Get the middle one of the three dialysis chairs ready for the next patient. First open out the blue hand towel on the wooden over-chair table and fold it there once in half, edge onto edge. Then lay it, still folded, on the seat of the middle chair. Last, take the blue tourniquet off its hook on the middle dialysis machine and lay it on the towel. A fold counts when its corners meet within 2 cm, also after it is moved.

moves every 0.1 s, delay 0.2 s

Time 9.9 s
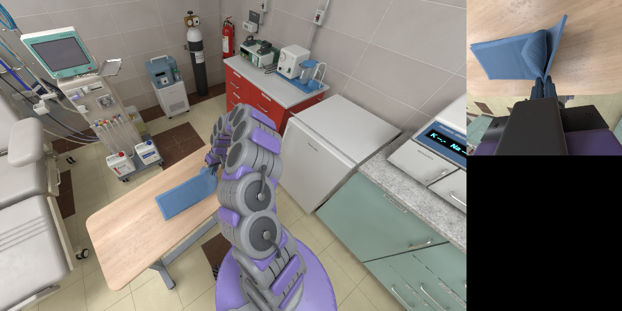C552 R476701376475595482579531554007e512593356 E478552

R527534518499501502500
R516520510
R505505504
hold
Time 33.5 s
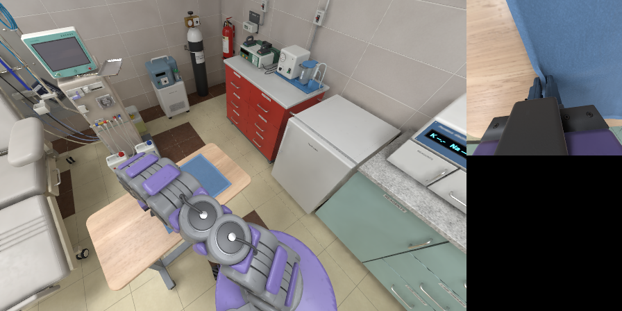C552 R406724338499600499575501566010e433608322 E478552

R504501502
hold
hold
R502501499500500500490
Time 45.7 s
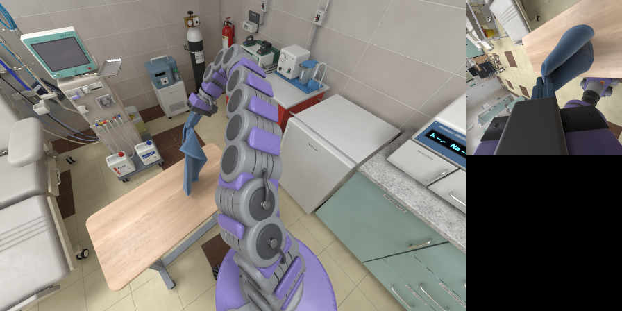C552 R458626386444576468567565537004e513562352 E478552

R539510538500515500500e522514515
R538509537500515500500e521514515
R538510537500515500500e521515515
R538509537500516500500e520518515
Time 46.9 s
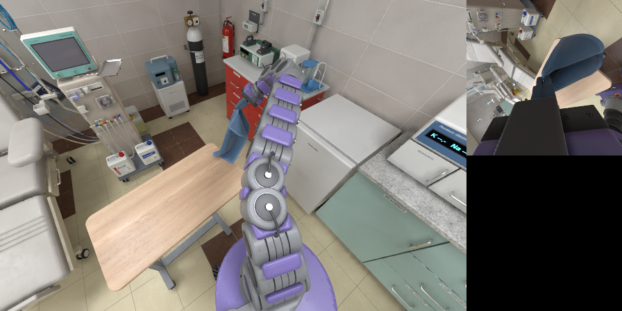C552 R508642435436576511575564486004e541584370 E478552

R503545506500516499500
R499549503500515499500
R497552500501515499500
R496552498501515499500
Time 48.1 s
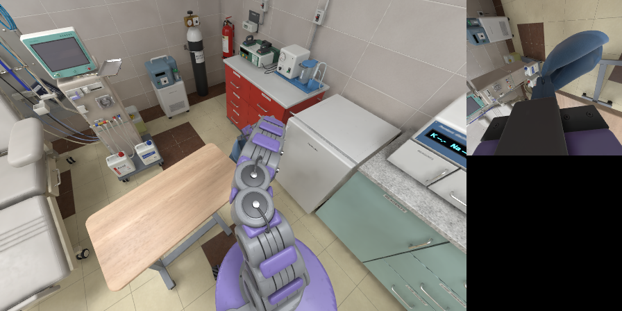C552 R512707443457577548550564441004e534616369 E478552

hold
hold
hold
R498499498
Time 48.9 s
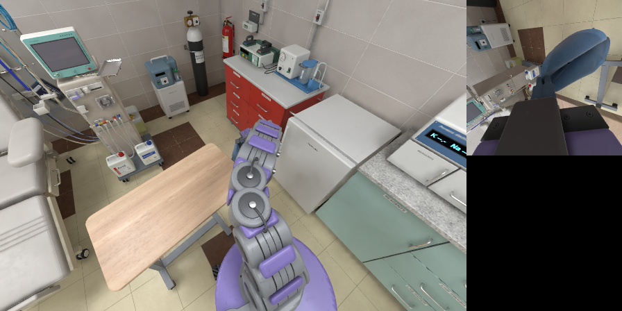C552 R512710443460577550548564440004e532618369 E478552

hold
hold
hold
hold
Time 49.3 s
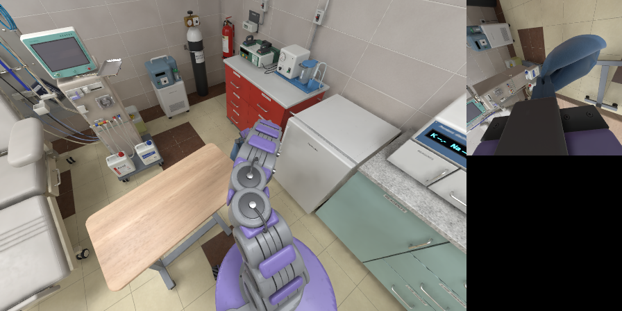C552 R511710443460577550548564440004e532618369 E478552

hold
hold
hold
R483502484
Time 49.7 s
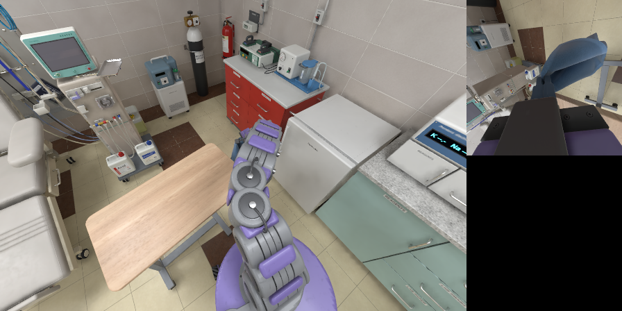C552 R511710443460577550548564440004e532618369 E478552

R465506469
R457508462
R457507463e482497486
R459506464498501498500e481494491
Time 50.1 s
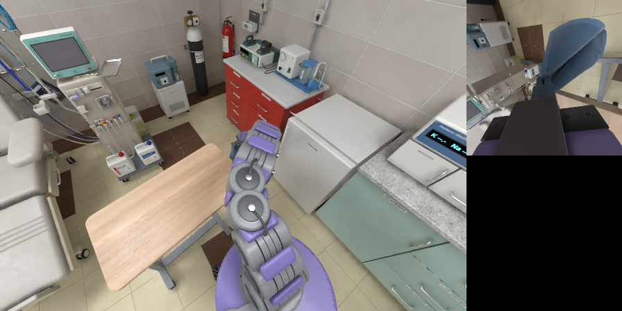C552 R504711436459576550548564440004e529617365 E478552

R459505465495501496500
R458503465493501495500
R457503465492501494500
R457500467491501494500
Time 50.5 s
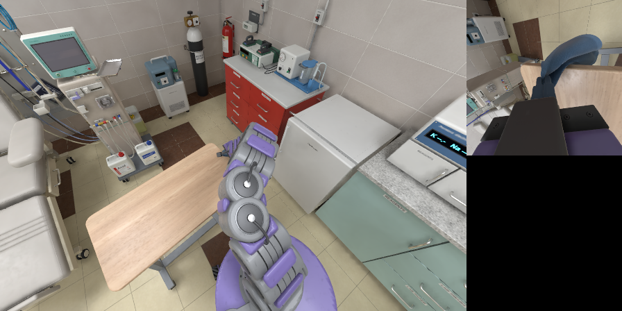C552 R486715421462579548549561438004e520614359 E478552

R459501467491501494500
R470501475494501495500
R480501482496500496500
R484500485496500498500
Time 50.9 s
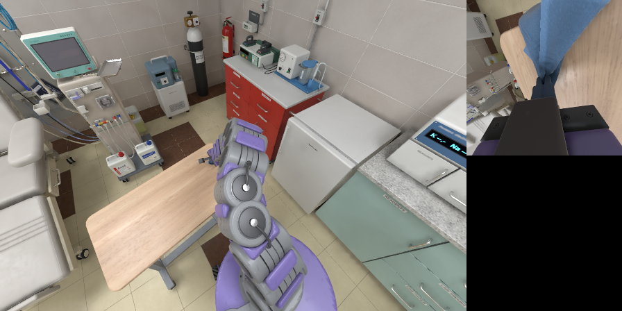C552 R467716407470587539553549431004e504608358 E478552

R485500486496500498500
R483500485496501498500
R475501478498501496500
R466501470500500495500
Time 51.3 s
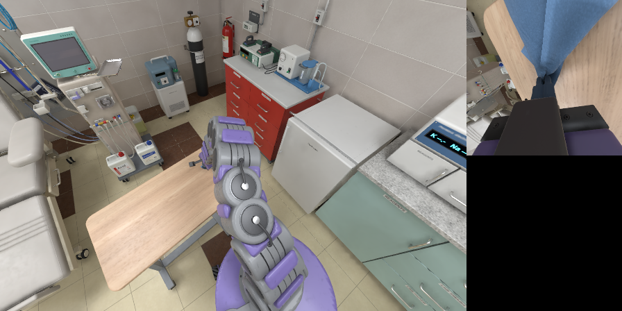C552 R459717400475591534555542428004e491605358 E478552

R462500466502500495500
R465500467503500495500
R464501467504500495500
R463501467504500494500
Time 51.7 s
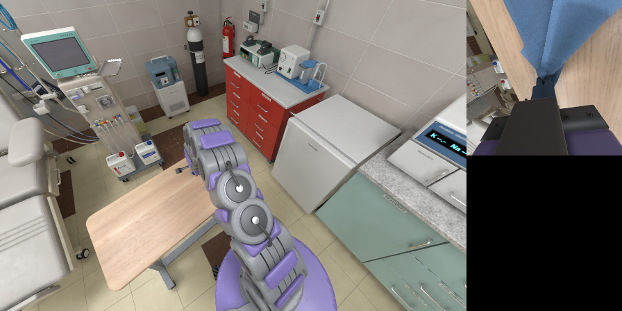C552 R445718390481592533557538427004e473603351 E478552

R461501465504500494500
R461500465505500495500
R462500466505500495500
R461500466505500495500
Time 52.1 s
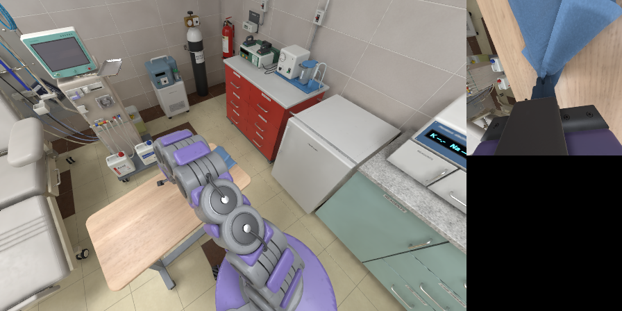C552 R428719376488592538560537429004e453605336 E478552

R460499467506500494500
R461500466505500494500
R472500474504500496500
R489499489
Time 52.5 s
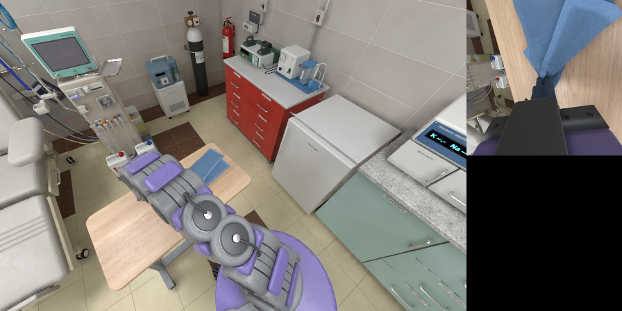C552 R411719362496589546563538432004e435608317 E478552

R500498499
hold
hold
hold
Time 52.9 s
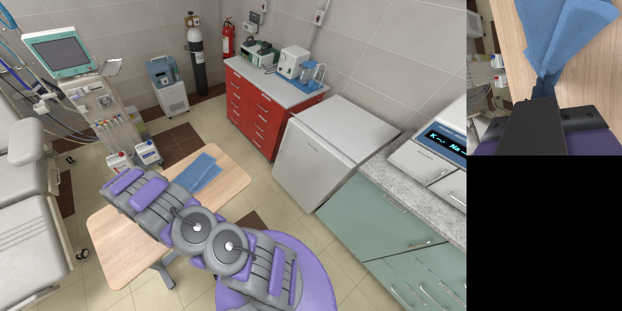C552 R403720355499587549564538434004e428611309 E478552

R502498499
R504498500
R504498501
hold
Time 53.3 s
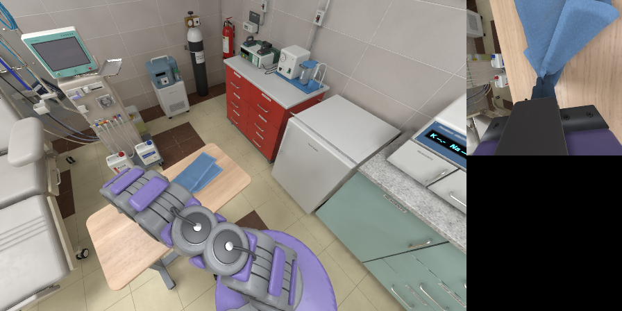C552 R403720355499587549564538434004e428611309 E478552

hold
R504497501
R518492512500500502500
R533485524500501505500
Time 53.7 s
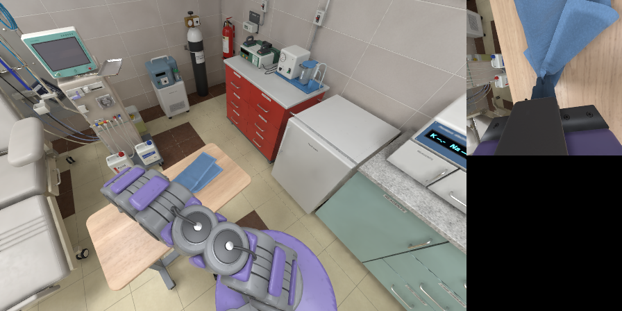C552 R404719356499587549564538434004e428610309 E478552

R540482530500501507500
R541483529500501507500
R540482530500501506500
R541484529500501506500e532485524
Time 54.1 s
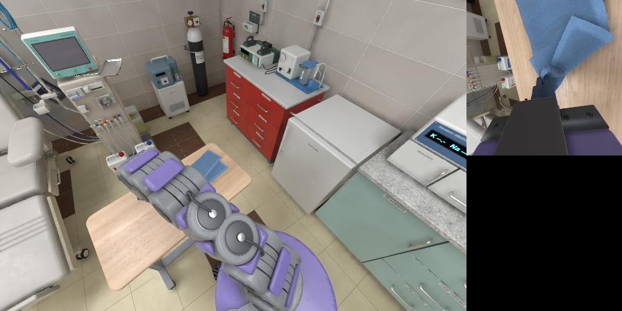C552 R417714366493587549561543433004e438604319 E478552

R540483529500501506500
R541483528500501506500
R540483528500501506500
R539484529500501506500
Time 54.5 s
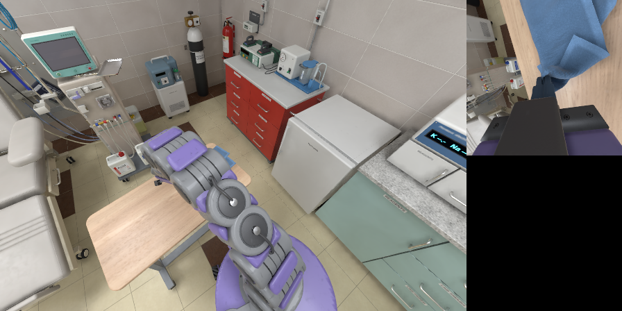C552 R434707379486586549555548432004e454596330 E478552

R539483529500501507500
R540482528501501507500
R539483528501501506500
R538484529500502506500
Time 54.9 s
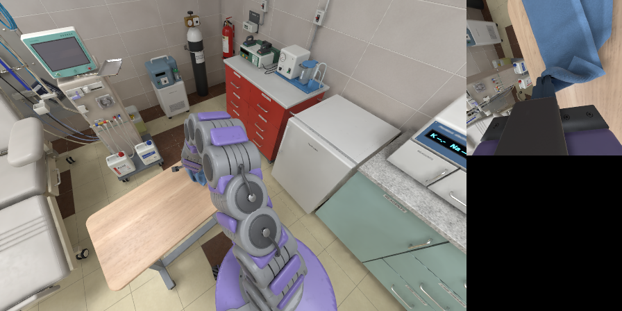C552 R450700391478584549549553431004e480591345 E478552

R539487530500502506500
R539492530501503506500
R539499530501508504500
R540505532501512501500
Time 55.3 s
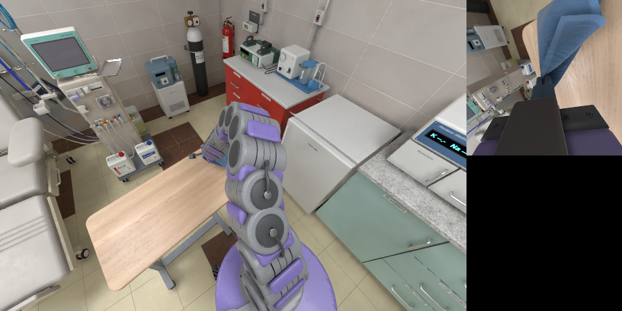C552 R466694404472582550543558430004e504590352 E478552

R539509532500513500500
R538513530500514500500
R539514531500514500500
R539513532501514500500
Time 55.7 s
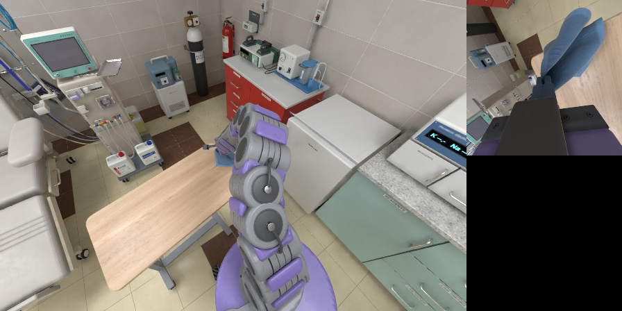C552 R483698418479581554529558424004e515594357 E478552

R539514531501514500500
R538513530501514500500
R530510523500511500500
R522507517500508500500
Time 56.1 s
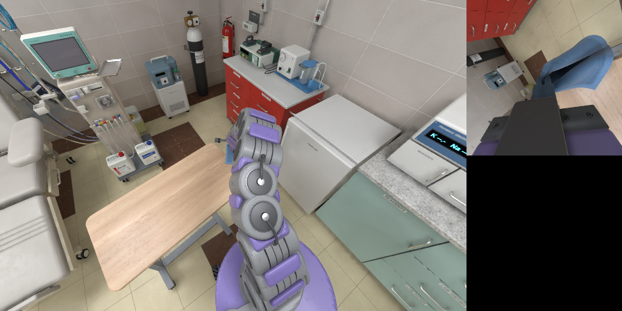C552 R501704432490581558513559420004e517601363 E478552

R517505514500507500500
R517506513501507500500
R511505507
R504500502
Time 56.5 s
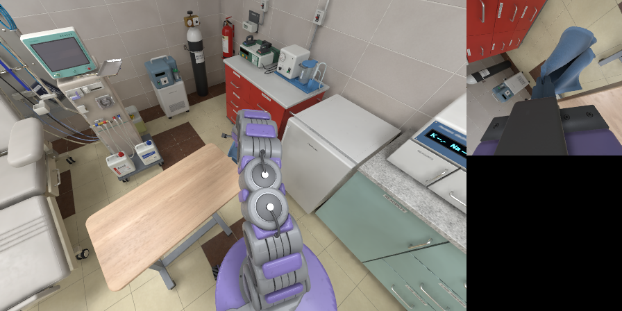C552 R511709440498581558503558419004e516606370 E478552

hold
hold
hold
hold
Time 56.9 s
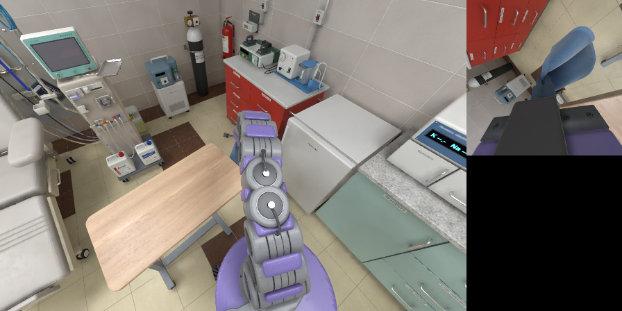C552 R513710442499581559502559419004e517608371 E478552

R499498498
R498498497
R499498497
hold
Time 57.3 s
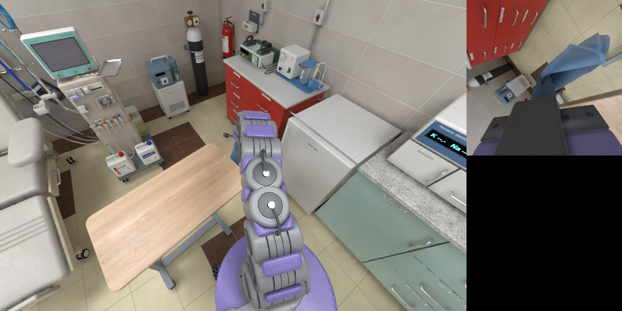C552 R512710442499581559502559419004e517608371 E478552

hold
hold
hold
hold
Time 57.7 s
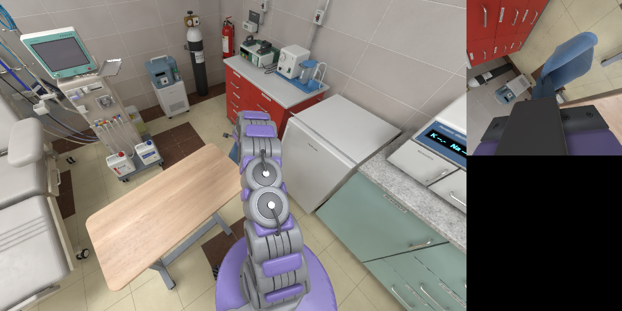C552 R512710442499581559502559419004e517608371 E478552

hold
hold
hold
hold
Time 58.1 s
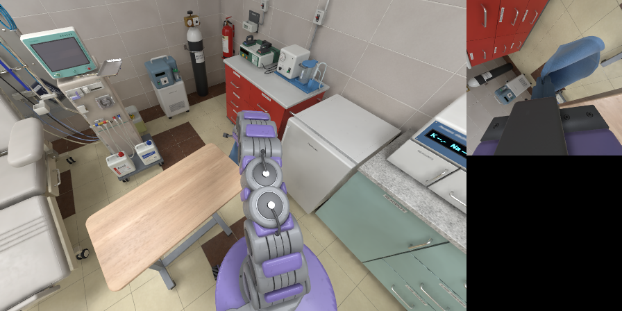C552 R512710442499581559502559419004e517608371 E478552

hold
hold
hold
hold
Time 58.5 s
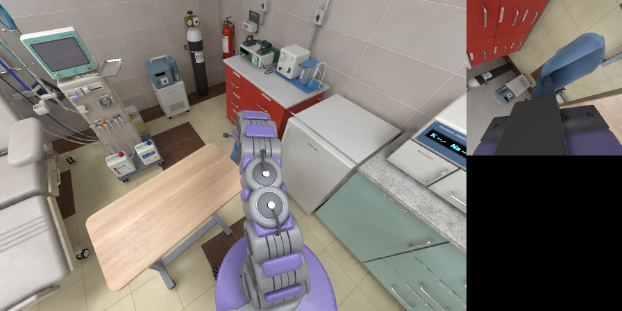C552 R512709442499581559502559419004e517608371 E478552

hold
hold
hold
hold
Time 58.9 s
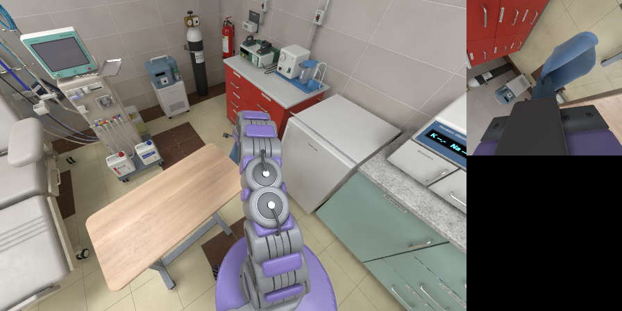C552 R512709442499581559502559419004e517608371 E478552

hold
hold
hold
hold
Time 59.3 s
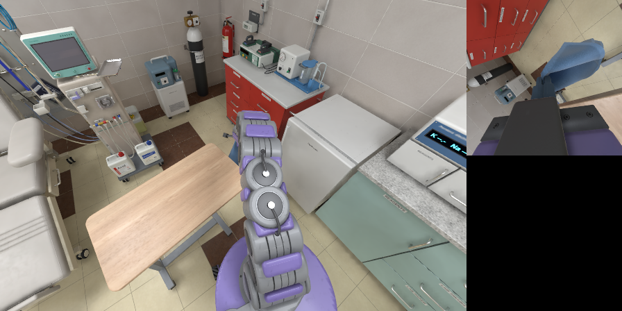C552 R512710442499581559502559419004e517608371 E478552

hold
hold
hold
hold
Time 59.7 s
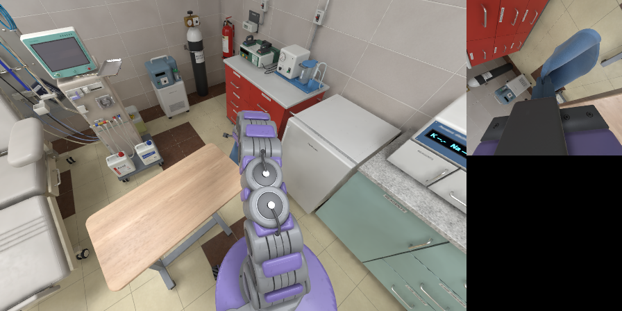C552 R512709442499581559502559419004e517608371 E478552

hold
hold
hold
hold
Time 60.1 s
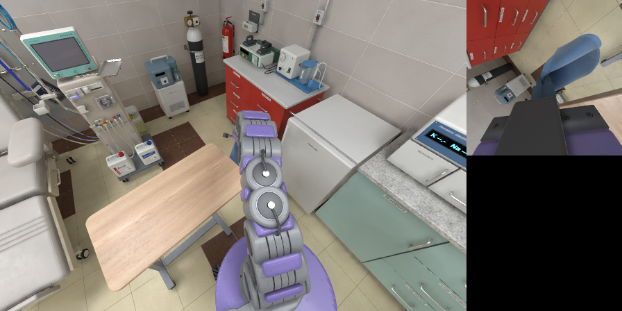C552 R512710442499581559502559419004e517608371 E478552

hold
R487501486500501500500
R472505474
R463507467
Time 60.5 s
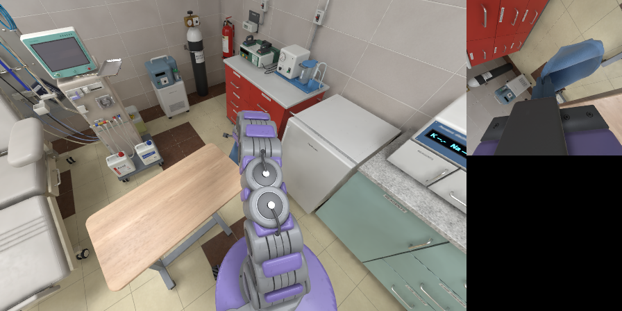C552 R512710441499581559502559419004e516608371 E478552

R462509463499500500500
R460508463498499500500
R460507463497498500500
R460506462494497500500
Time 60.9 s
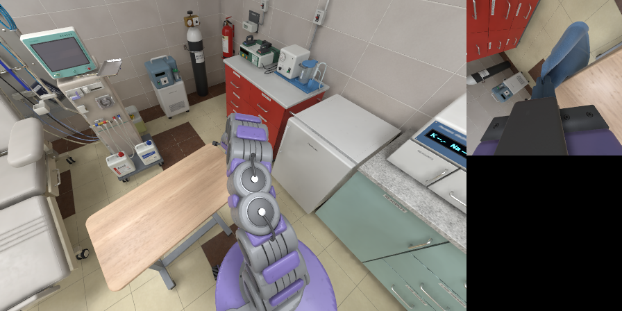C552 R496713428499581559502559419004e508608365 E478552

R460502463493495499500
R461502463492494499500
R461503461491494500500
R462503463491495500500
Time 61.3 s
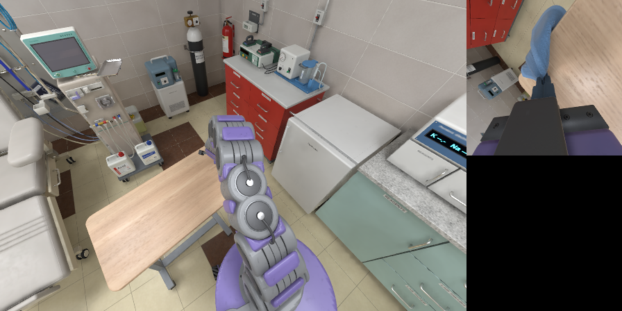C552 R478715412497585552507552415004e493605360 E478552

R464503465492495499500e462497483
R465503465493495499500e466498481
R464502464495496499500e465499479
R464501464497496498500e463500475
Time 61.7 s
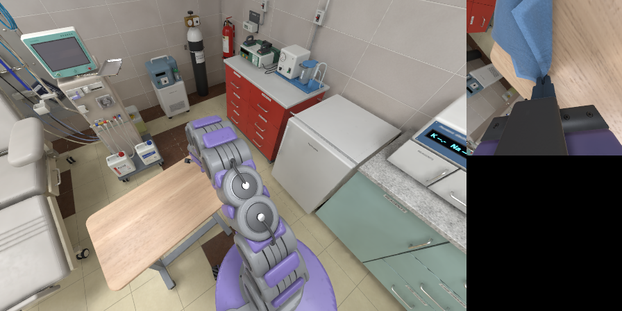C552 R462717396495591541515541410004e477603353 E478552

R463501463499497498500e462501472
R464501463501498497500e462503471
R463501463501498497500
R463501463501498497500
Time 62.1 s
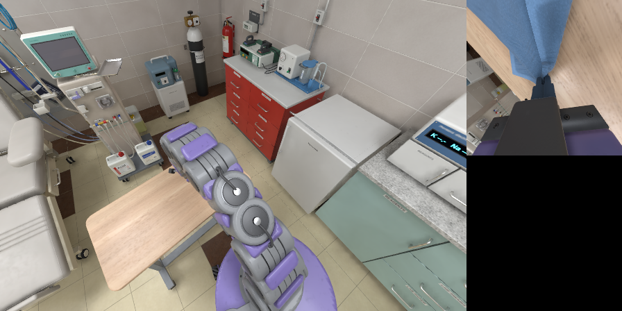C552 R445717381495592538521538410004e461602341 E478552

R463500464502498496500
R463500464502498496500
R464501464502498497500
R463500463502498497500
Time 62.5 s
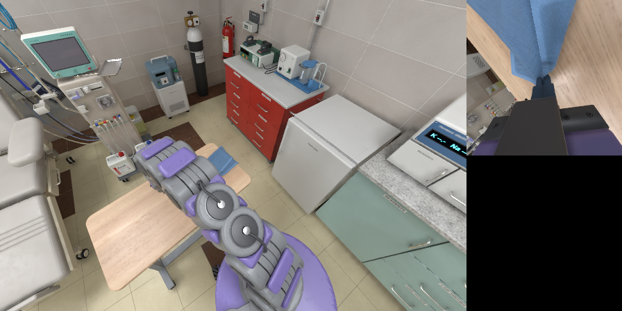C552 R428718366499591541525539412004e446603328 E478552

R462499464502498497500
R468499470501498498500
R485500483
R498499496
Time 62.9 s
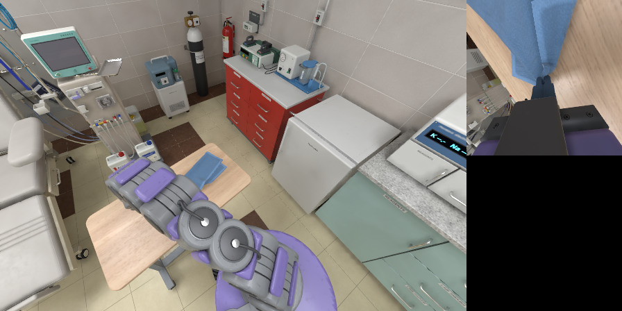C552 R411719351503590543530540413004e433606312 E478552

hold
hold
hold
hold
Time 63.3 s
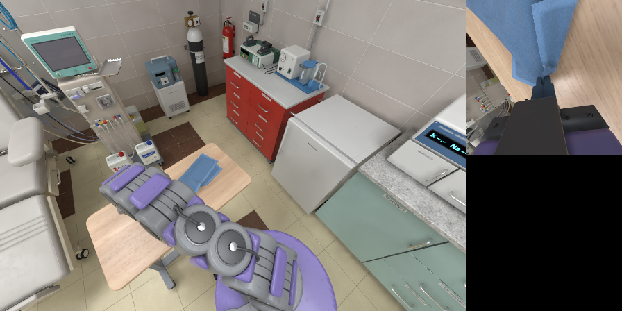C552 R409719349503590543530540414004e430607308 E478552

R502499501
R503499501
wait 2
R501498499501500500522
hold
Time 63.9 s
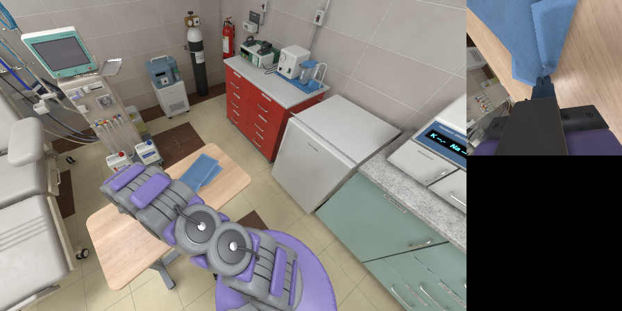C552 R410719349503590543530540414004e430607309 E478552

hold
hold
R502498500500500500516
R503486495
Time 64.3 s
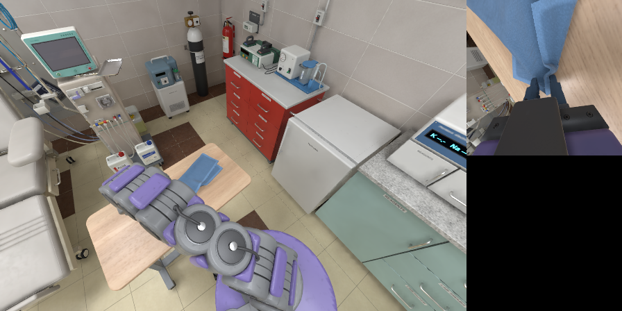C552 R410719349503590544530541414026e430607308 E478552

R505468489
R513464495498496499500
R522473508495492498500
R531484523492490497500
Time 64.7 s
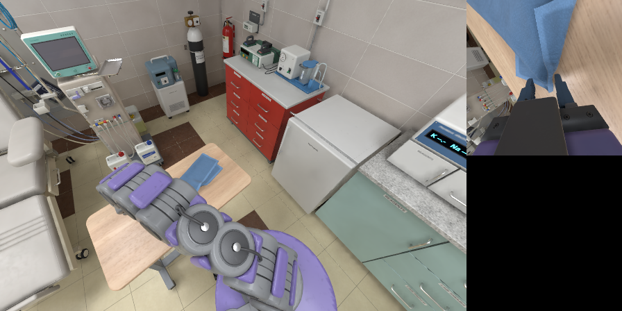C552 R411713347503590544530541414042e432601307 E478552

R537490531491489497500
R541494534492488497500
R541494535492488497500
R539493534492488497500
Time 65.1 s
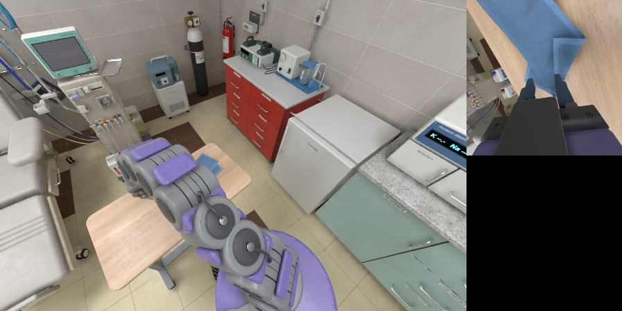C552 R422705356500594535544531416042e447592321 E478552

R539493534492488497500
R540494535492488497500
R540494535492487497500
R539494534493487496500
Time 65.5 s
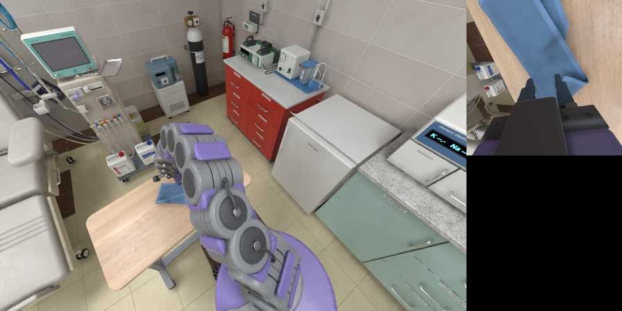C552 R439703371499597523559519422042e468591338 E478552

R538494534493488496500
R540493536493488496500
R539492537493487497500
R539492536493487497500
